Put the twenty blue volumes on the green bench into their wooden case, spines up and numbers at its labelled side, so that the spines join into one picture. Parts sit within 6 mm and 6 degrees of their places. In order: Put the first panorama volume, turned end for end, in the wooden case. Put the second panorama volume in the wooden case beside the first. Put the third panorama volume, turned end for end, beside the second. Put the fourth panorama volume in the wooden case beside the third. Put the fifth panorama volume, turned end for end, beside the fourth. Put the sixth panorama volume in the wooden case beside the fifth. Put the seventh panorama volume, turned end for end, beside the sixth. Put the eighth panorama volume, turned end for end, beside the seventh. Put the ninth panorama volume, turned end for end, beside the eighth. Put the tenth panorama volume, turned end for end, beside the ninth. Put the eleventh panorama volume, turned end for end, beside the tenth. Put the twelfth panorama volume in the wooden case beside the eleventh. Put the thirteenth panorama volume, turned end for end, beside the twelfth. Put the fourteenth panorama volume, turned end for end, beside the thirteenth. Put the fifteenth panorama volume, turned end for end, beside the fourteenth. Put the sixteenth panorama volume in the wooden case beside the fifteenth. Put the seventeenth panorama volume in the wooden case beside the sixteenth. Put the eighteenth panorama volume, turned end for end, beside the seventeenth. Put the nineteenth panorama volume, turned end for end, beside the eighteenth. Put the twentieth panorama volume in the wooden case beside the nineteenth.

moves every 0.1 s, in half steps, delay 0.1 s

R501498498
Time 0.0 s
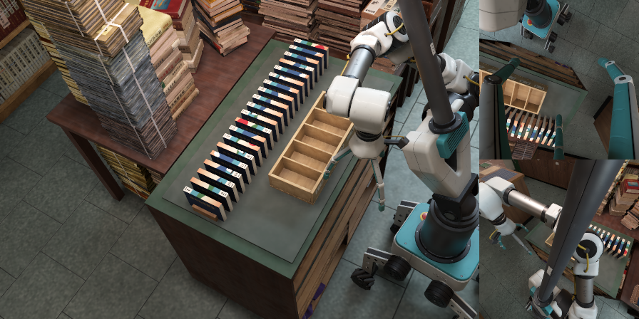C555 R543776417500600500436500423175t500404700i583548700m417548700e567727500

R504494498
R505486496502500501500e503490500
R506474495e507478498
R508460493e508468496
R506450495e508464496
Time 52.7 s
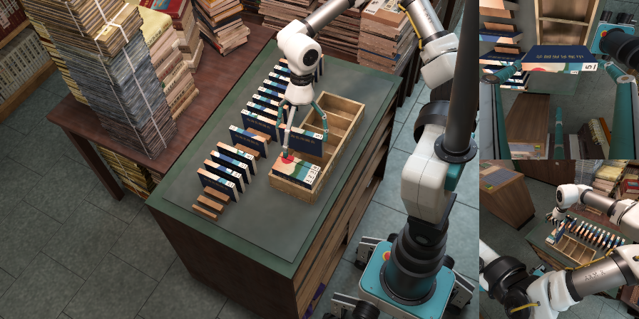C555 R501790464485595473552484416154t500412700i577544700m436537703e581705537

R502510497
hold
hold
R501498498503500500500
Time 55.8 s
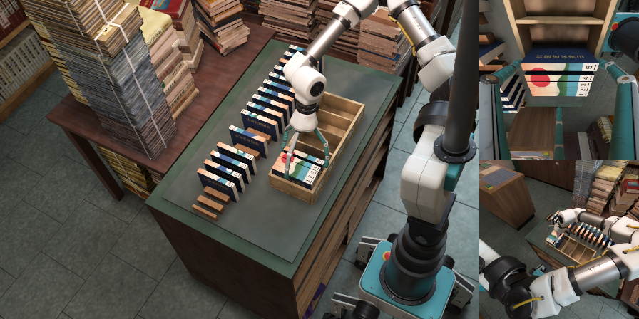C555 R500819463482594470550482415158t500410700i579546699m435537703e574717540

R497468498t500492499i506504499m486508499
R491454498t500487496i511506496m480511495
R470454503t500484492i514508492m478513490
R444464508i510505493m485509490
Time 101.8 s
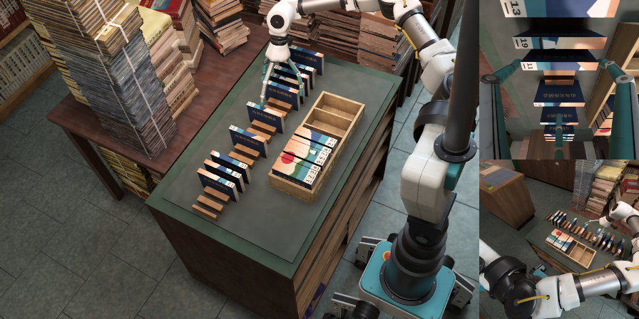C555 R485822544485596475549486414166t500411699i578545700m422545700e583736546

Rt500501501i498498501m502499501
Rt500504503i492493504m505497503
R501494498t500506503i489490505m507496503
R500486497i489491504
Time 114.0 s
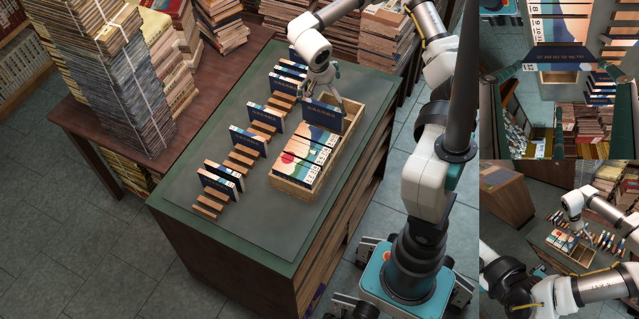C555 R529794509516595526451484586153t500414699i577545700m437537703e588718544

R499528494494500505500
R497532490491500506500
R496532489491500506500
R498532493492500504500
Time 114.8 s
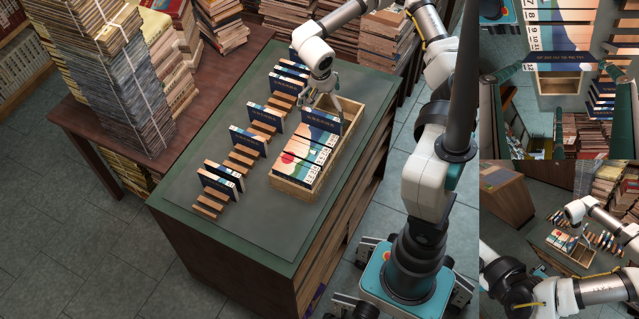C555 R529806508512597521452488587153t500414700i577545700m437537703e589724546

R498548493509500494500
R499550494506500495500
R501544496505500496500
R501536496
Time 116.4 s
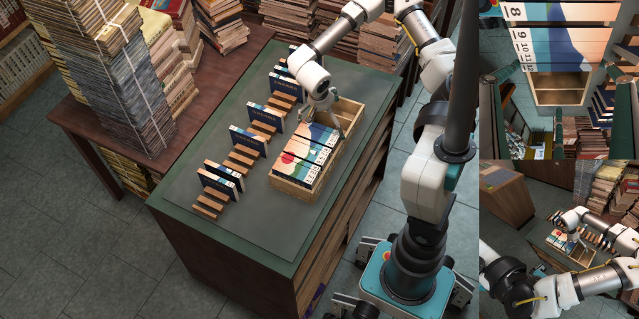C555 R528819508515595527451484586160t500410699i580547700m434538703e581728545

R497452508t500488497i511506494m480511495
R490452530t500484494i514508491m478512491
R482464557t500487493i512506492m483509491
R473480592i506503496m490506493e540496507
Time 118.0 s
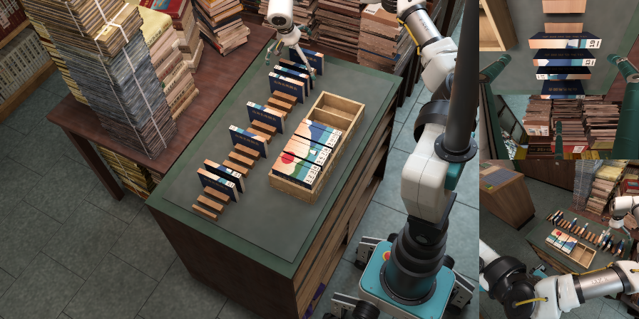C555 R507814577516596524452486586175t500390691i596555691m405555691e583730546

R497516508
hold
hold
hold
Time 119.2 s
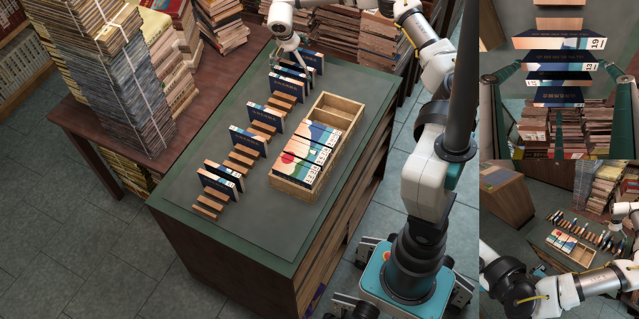C555 R507822579515596525451485586162t500413699i577546699m426543700e582734546

Rt500504502i494494503m504498502
R501494496t500507503i488490505m507496503
R501486496i488491504
R501472496t500509501i489490503m507496501
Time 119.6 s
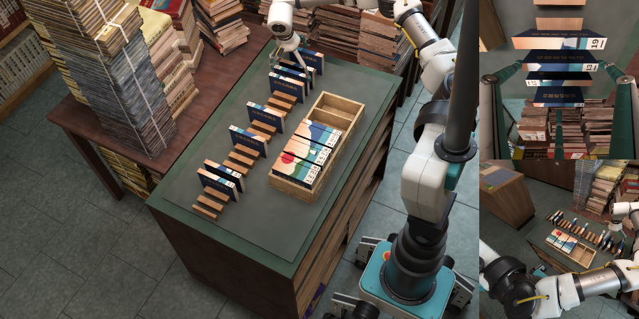C555 R507822579515596525451485586156t500413700i575546700m433539702e582734546

R500442497
R501414496500502500500i491489503
R506384489500508500500
R510372480500520500500
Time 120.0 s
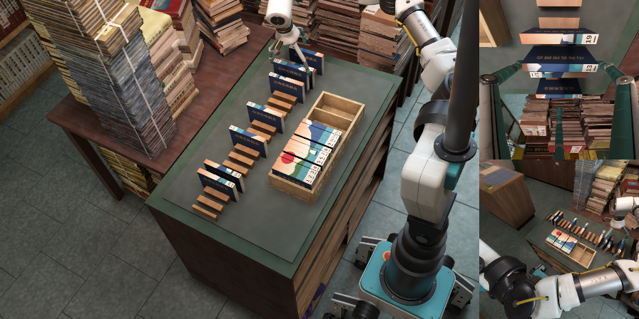C555 R507810579516596525452485586152t500414699i575546700m436537703e583729546

R520378460500540500500
R530398440500562500500i492488502e497460490
R540432417500586500500e500470493
R547458402500602500500
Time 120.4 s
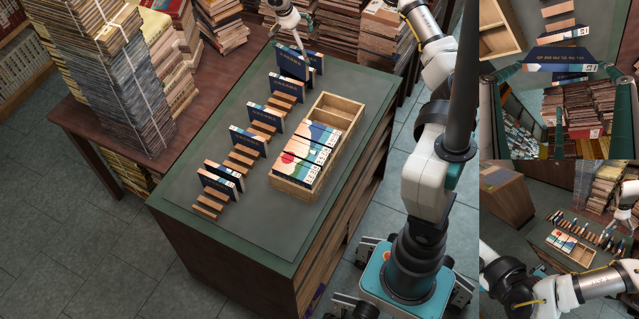C555 R512791569522596519483485597153t500414699i576546700m436537703e584721544

R547482392498612499500
R542490389498616499500
R536494387498616499500
R532496386498616499500e533514510
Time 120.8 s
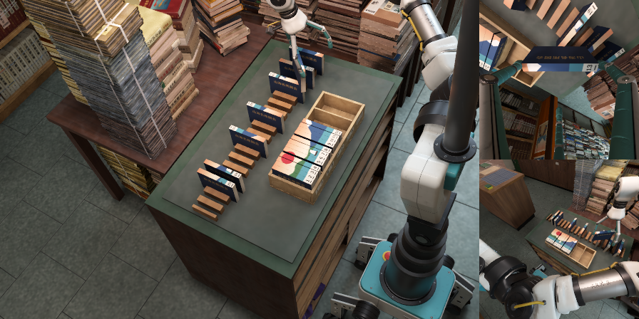C555 R519789549529596500549485586153t500414699i576546699m436537703e588722545

R526498387498616499500e540512510
R522496389498616499500
R517496392498616499500
R513498394498616499500
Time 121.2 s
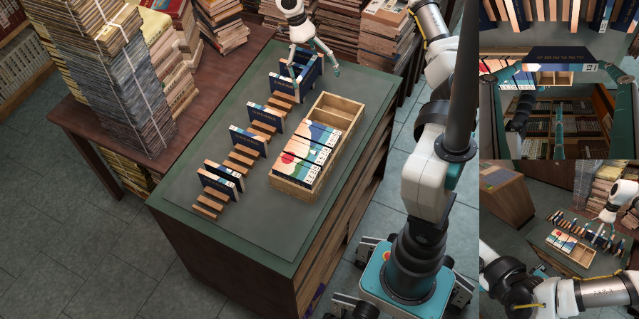C555 R523789528522596481593485533153t500414699i576546699m436537703e596724547

R508496400497616500500e565512507
R505496404499618502500
R503494410499618502500
R503496414497614500500
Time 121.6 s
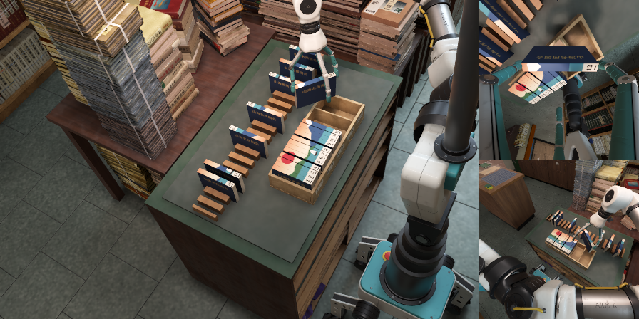C555 R522789511504596471592486464153t500414699i576546699m436537703e607726548

R502496424497604500500
R504500438497592500500i491488503e548500496
R503506457498568499500
R502510471498546499500
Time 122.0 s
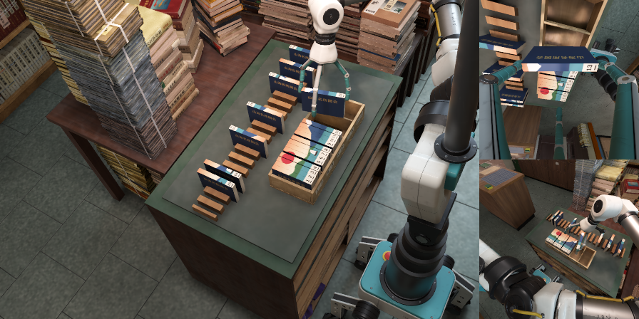C555 R522790500486595473558485420153t500414699i576546699m436537703e615726547

R501514486500524500500
R500510493500510500500
R502504497
hold
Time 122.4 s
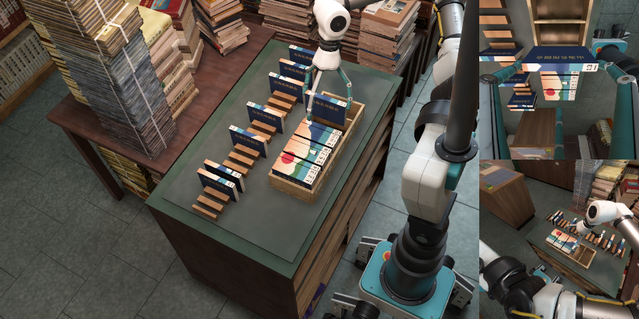C555 R522792498484595474549485414153t500414699i576546699m436537703e617726547

R500498497
hold
hold
R501504498
R501512498498500499500
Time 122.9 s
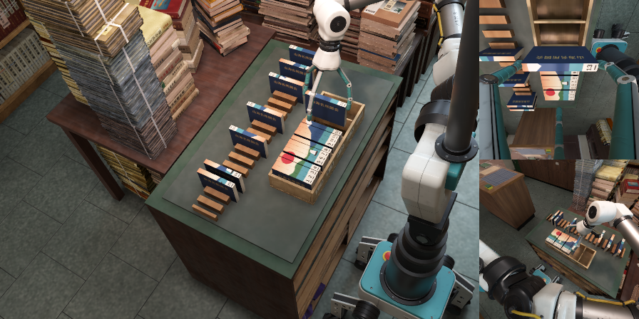C555 R521792498484595474549485414153t500414699i576545699m436537703e616726547

R501524498
R500534497
R501542496
R499548494
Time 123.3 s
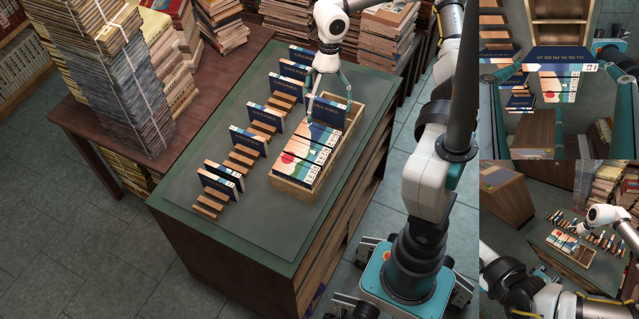C555 R521797498484595473549483414153t500414699i576545699m436537703e616729548

R499552494
R499556494499500502500
R499558494
R499560494498500503500i491487503
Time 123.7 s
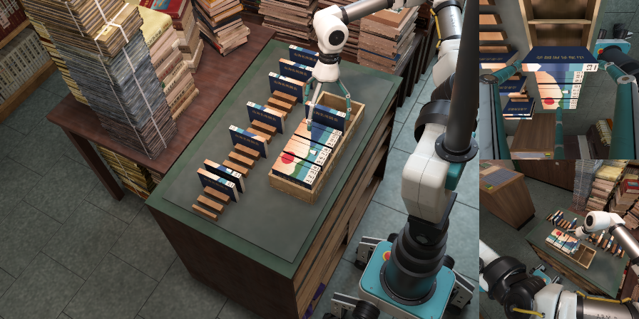C555 R521807498484595472549483414153t500414699i576545699m436537703e616732548

R499556494498500503500e506516502
R501548496496500502500
R501534496499500502500
R501522496
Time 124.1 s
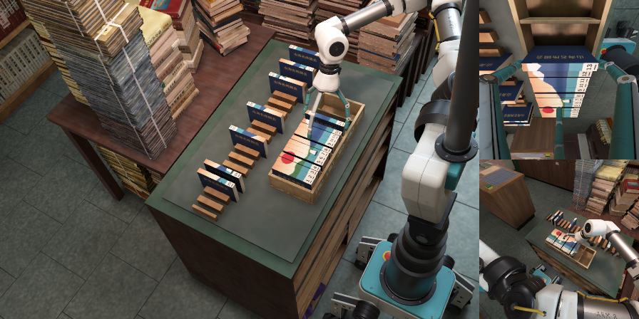C555 R521817497483594470549482415153t500413699i577545699m436537703e616735549

R500510497
hold
hold
R500500497t500504501i495494502
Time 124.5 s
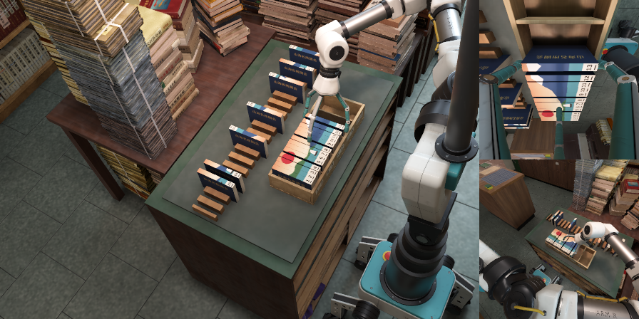C555 R521820497483594470549482415153t500413699i577545699m436537703e615735549

R500502497t500501500i500500501
Rt500499500i501500500m499501500
Rt500498500i501500500m498501500
R502492497t500497500i502500500m497502500
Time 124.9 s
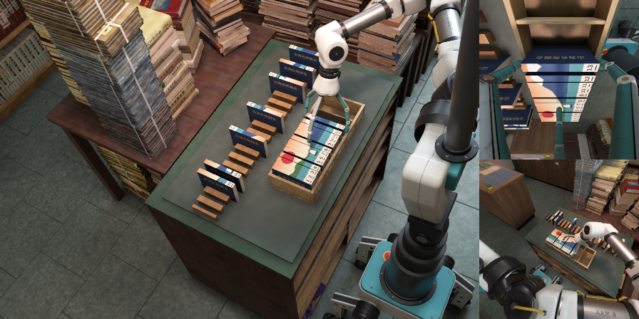C555 R521820497483594470549482415157t500411699i578546699m436537703e615735549

R502482497t500497500i502501500m497502500
R500462503t500493500i507503499m488507499
R499448512t500489498i510506496m481511496
R495452536t500486494i513507492m478512491
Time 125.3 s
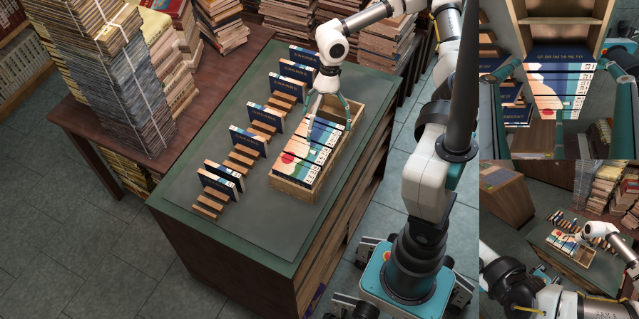C555 R521815498482594470549482415175t500403698i585550698m423545701e617734549

R492466564501500498500t500487493i511506492m483510490
R488484599t500492495i506503496
R486492625503500500500
R485498642503500500500m498501499e507504500
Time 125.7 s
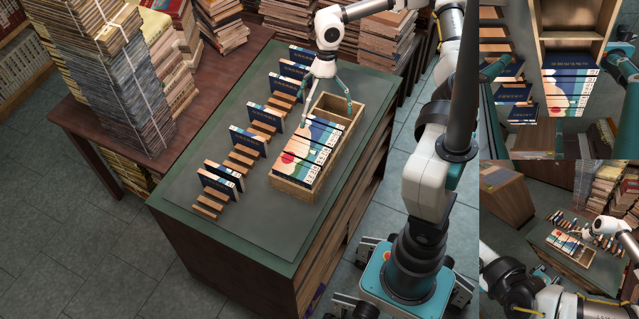C555 R519811510483594471549482415175t500390691i595555691m406554692e618734548

R485498649504500498500
R483498651504500498500
R483498651
R483498651506500499500
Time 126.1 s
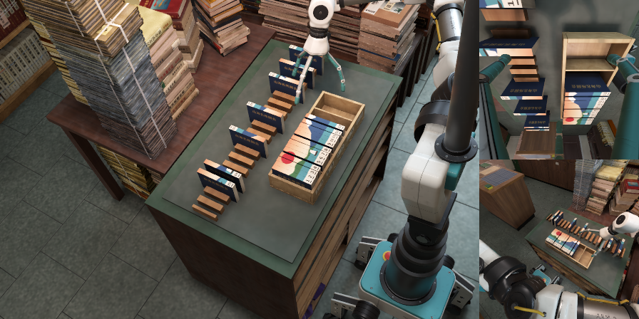C555 R516811541484595471550483415175t500390691i595555691m405555691e616735549

R483498651
R482498649e436498502
R484498646506502499500
R486500635
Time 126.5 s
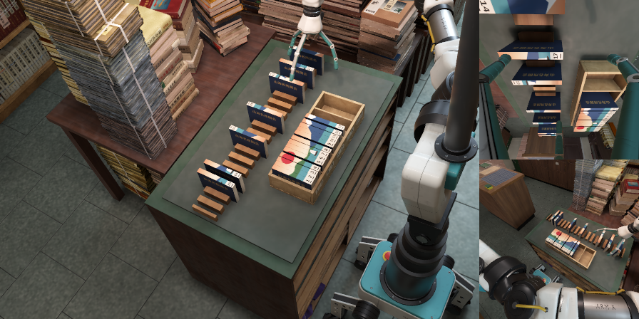C555 R513811568484595473549483415175t500390691i595555691m405555691e606735549

R488504619
R490512586
R495522556
R498522526
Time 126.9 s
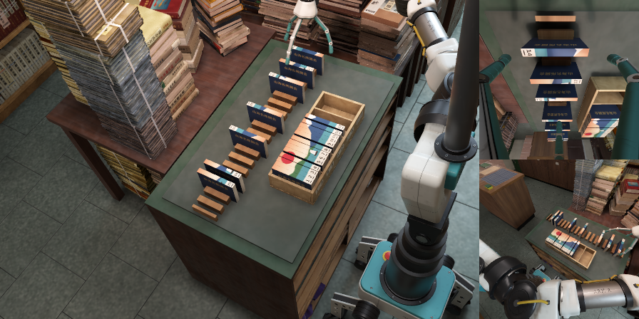C555 R512813585485595473549484414175t500390691i595555691m405555691e595737549

R501516508503500500500
R501508498503500500500
R501502496
hold
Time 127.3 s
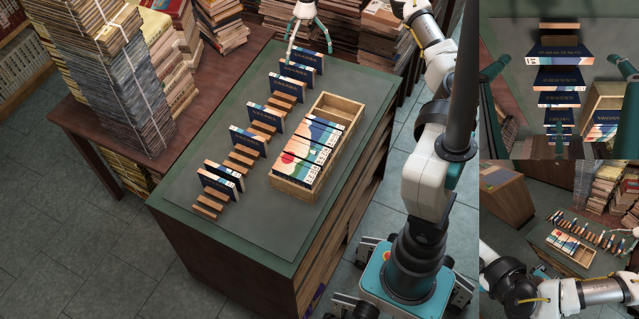C555 R511817588485596475549485414175t500390691i595555691m405555691e592739549

hold
R501508496t500504502i497498502m503498502
R501518496t500509506i492495506m508495506
R501528496t500512508i489494508m510494508
R502526497t500511506i490494506m510494506
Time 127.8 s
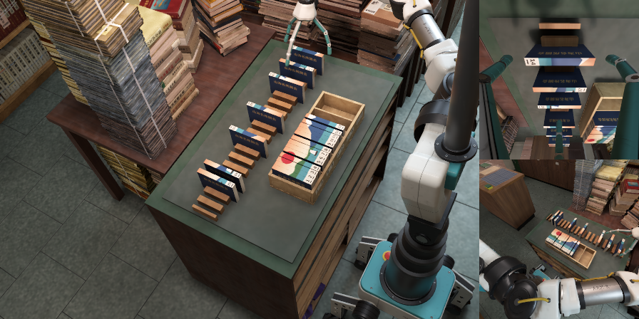C555 R511819588485596475549485414175t500396696i590552695m410552695e592740549

R502516497t500513503i489494503m511494503
R502506497t500513501i489494501m512493501
R501500496t500511500i490494500m510494500
Rt500499500i499499501m500500501
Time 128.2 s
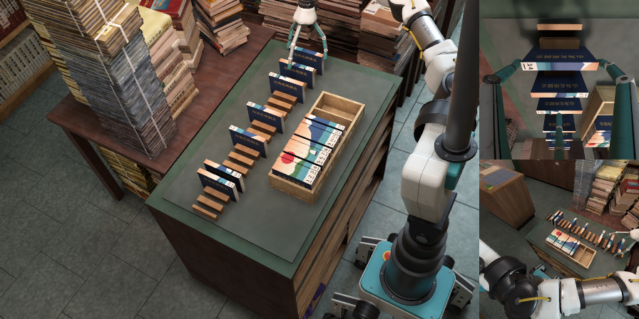C555 R511822588485596475549485414163t500412700i577546699m425543700e592742549

Rt500502502i494494503m502499502
R501494496t500506503i489490505m507496503
R501486496t500508502i489492503
R501472496t500509502m506496501
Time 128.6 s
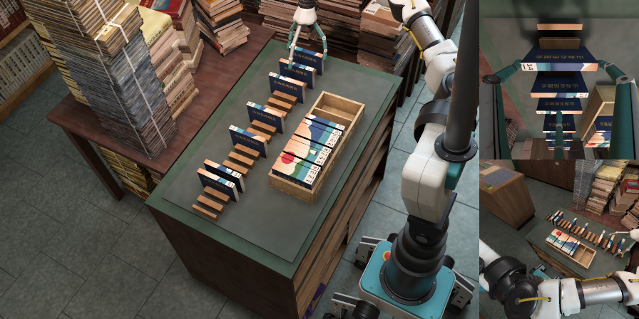C555 R511822588485596475549485414158t500411700i576545700m431540702e592741549

R501444496i492492502
R502414494t500507501i491490502
R504382488502492501500
R508370476500482500500
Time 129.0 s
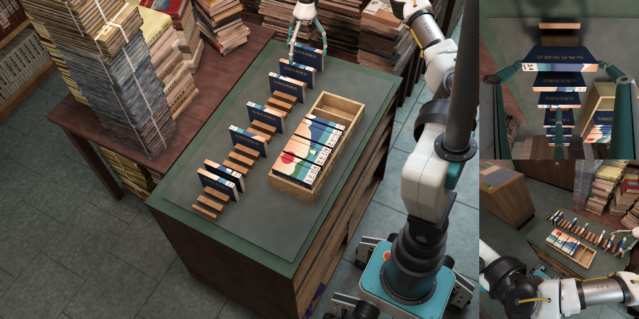C555 R511813588485596475549485414154t500413700i575546700m435537703e593736548

R518376453501460498500e502450491
R528398431501438498500i493490503e504450495
R537430408501414498500
R544458395498398499500
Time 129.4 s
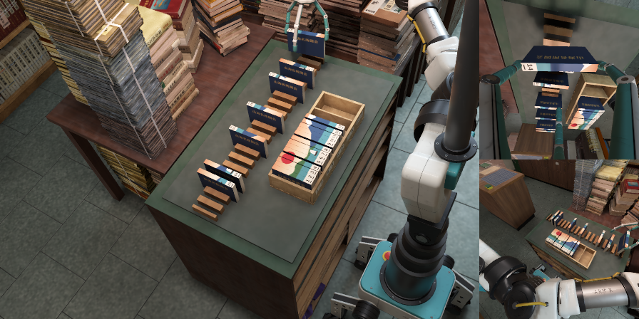C555 R515792579492596472570486430154t500412700i575546700m435537703e596727547

R549482392498388499500
R547492395498386499500
R546494399498386499500i492489503
R545494404500386497500e510486497
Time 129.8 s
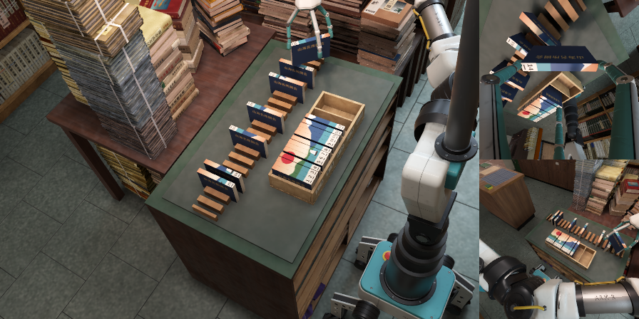C555 R524789561511596473598486490155t500413700i576545700m435537703e600725547

R540496407500386497500
R537496412498386499500
R531496416498386499500
R527496418498386499500e504490498
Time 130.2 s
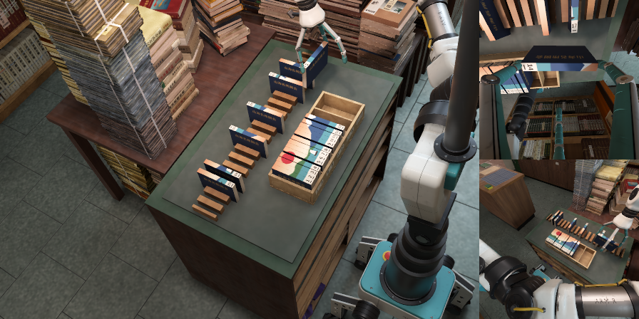C555 R531789548526595485586484549155t500413700i576545700m435537703e602723547

R522496419498386499500e502486497
R515496418498386499500e498484496
R510496417500386500500e500488497
R506496416500388500500e497490498
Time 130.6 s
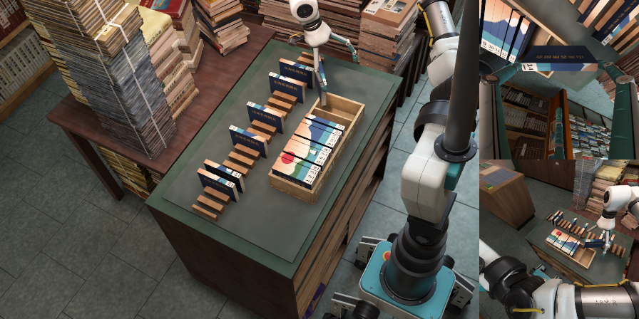C555 R536789533529595508524484596155t500413700i576545700m435537703e601720546

R502498421500396500500e494494498
R499500429498410499500e494492498
R498506446498434499500
R498510463498456499500
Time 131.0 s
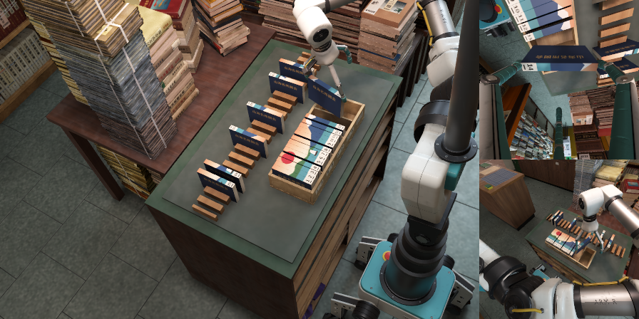C555 R536790521520595524464484592155t500412700i576545700m435537703e599718545

R497512480
R500510490
R501504496
R502500497499500502500
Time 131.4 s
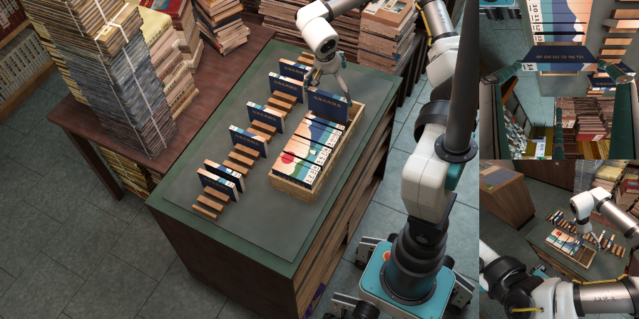C555 R535792518517595526451485586155t500413700i576545700m435537703e598718545

hold
hold
R500502497501500498500
R498510496503498500500
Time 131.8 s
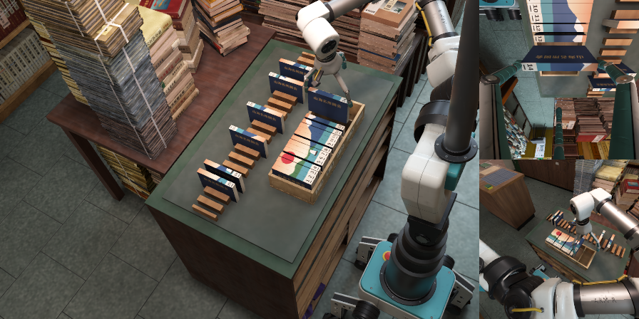C555 R535792518516595526451485586155t500413700i576545700m435537703e598719546

R498524496t499508502i493489502
R498532496
R501542496
R499546494500500500500
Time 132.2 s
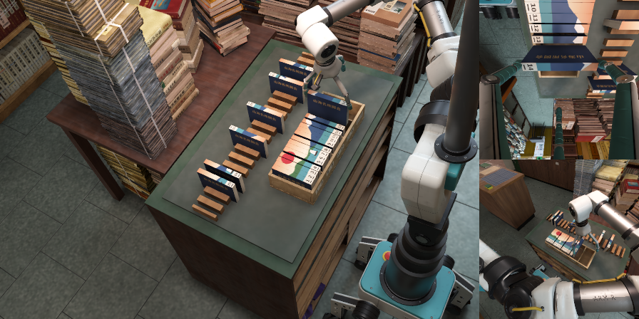C555 R535797518516595527450484585155t500413700i578544700m435537703e597721546

R498552493t499507502i491490503
R498556493499500502500
R499562494498500503500e498526503
R500564493495500504500e502524504
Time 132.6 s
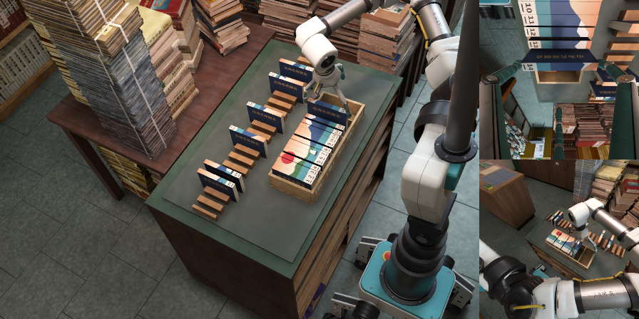C555 R534806518516595528450484585155t500412700i578544700m435537703e595724547

R499558494
R499550494495500504500
R501536496
R502522497499500502500
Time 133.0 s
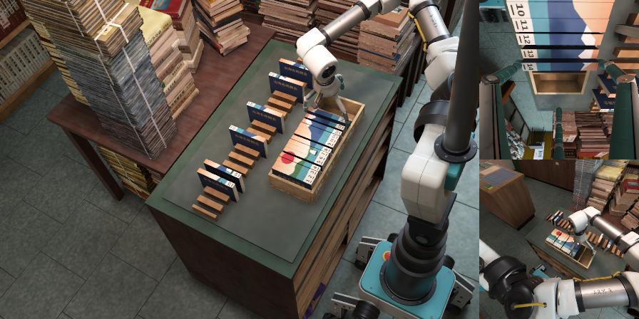C555 R534817517515596525451485586155t500412700i577544700m435537703e594727547

hold
R500500497
hold
hold
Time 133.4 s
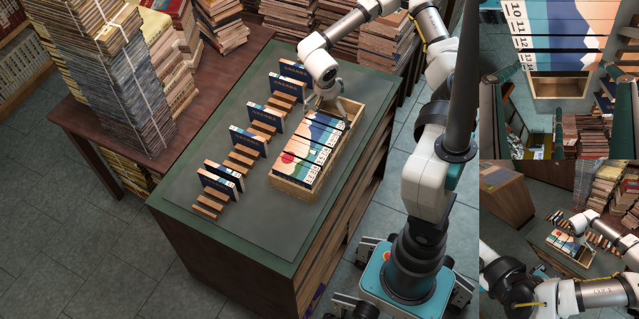C555 R534820517514596525451485586155t500412700i577544700m435537703e594729548

R500500497501500498500t500504501i495495502
R500502497t500501500i500501500
Rt500499500i501500500m499501500
R501500498t500498500i502500500m498501500
R501494498t500498500i502500500m497502500
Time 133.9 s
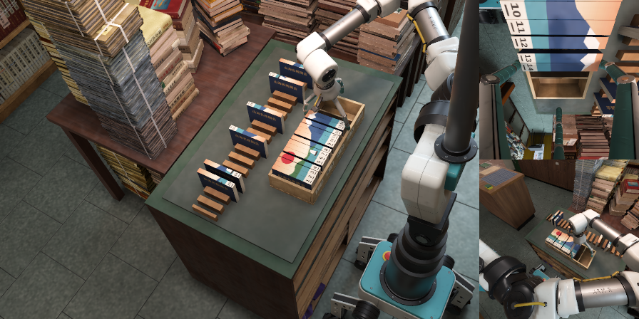C555 R534821517515596525451485586158t500411700i578546699m434538703e594729548

R500486497t500498500i502501500m497502500
R498468496t500492498i507504498m487507498
R491452496t500486495i511506495m481511494
R472452494t500483492i514508492m478513490
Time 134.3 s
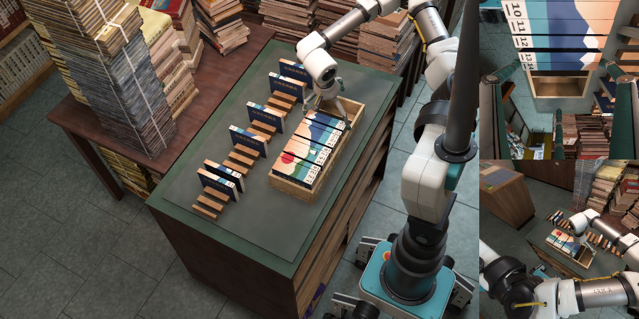C555 R534818517515596525451485586174t500404699i584549698m424543702e594728547

R447462490t500489494i509505494m485509491
R414478487m492505494
R386488484t500499499e402486473
R368496482m499501499e387492464
